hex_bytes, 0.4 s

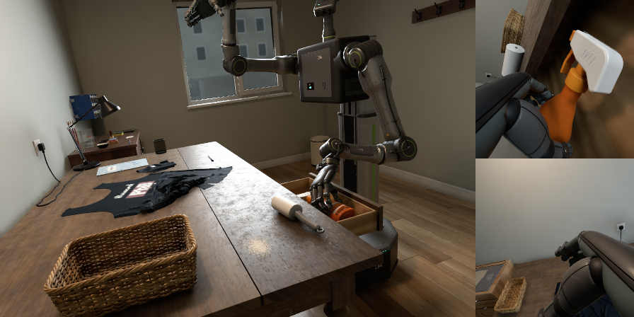R -102 -286 1259, 1 64 -77, -100 -4 -4, 114, tips 18 -13 147, 25 124 148, 5 125 149, -15 125 145, -33 123 122. L 286 485 940, 23 85 -48, 87 5 50, 70, tips 18 -12 148, 25 -98 149, 5 -102 149, -15 -100 144, -32 -97 130. Camera 1172, -3 26 97, 99 12 0

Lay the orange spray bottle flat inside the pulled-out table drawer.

80080080080080080000080080080080080080080080080080080080080080080086380F8B58008008008367FB88D8338037AB8188027CE80D8087E8803800800800
